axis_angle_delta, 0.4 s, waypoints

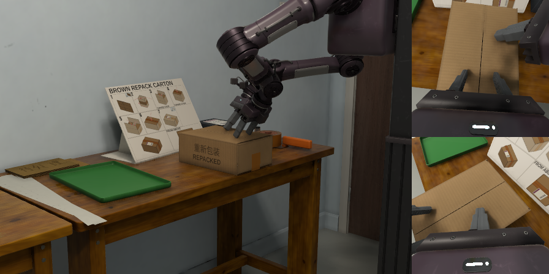R 535 2 125, 39 52 -76, 80 -60 0, 0. L 436 61 125, 54 -8 -84, -15 -99 0, 60. Base. Camera -504 1735 520, 54 -82 -21, -84 -55 0

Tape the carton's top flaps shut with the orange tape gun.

right position: -1.3 -3.4 2.4; rotation: -0.46 -0.20 0.86 11.3; gripper: 5.0
left position: 0.0 0.2 -0.9; rotation: 0.43 0.87 -0.22 0.9; gripper: 6.0
base: 0.0 0.0 0.0
